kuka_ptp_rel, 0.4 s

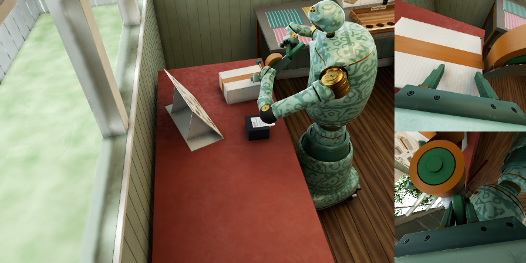R joints -37 40 45 138 156 -99 84, 237 -257 191, 13 93 -34, -60 -20 -78, 22. L joints 72 14 -86 110 59 -59 44, 410 -155 120, 23 -73 -64, -95 -31 0, 72. Torso joints 292. Base. Camera 398 1533 1353, 18 -70 -70, -98 -14 -11

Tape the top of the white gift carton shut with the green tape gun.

R: PTP_REL {A1 -0.09, A2 3.13, A3 0.39, A4 0.49, A5 -0.36, A6 1.94, A7 3.58}
R: GRIP(11.8)
